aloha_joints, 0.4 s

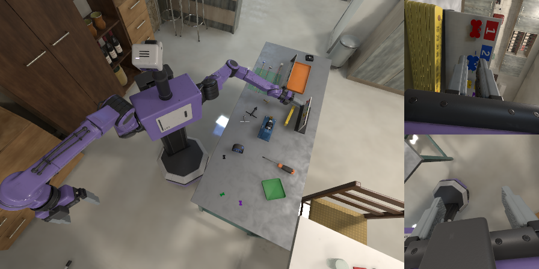R joints 159 -13 -64 81 79 -121 -19, 412 -458 458, 20 8 -98, 9 -99 -7, 94. L joints 112 128 54 83 63 -8 106, 321 830 76, 79 58 -21, 20 8 98, 18. Torso joints 746. Base. Camera 660 -125 1119, -40 21 -89, 49 87 -1
[1.962, 2.227, 0.942, 1.443, 1.100, -0.144, 1.844, 0.19, 2.775, -0.221, -1.118, 1.406, 1.373, -2.115, -0.324, 1.00, 0.746, 0.000, 0.000, 0.000]

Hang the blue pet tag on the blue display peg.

[2.005, 2.151, 0.856, 1.327, 1.144, -0.263, 1.953, 0.18, 2.775, -0.221, -1.118, 1.407, 1.372, -2.114, -0.325, 1.00, 0.746, 0.000, 0.000, 0.000]
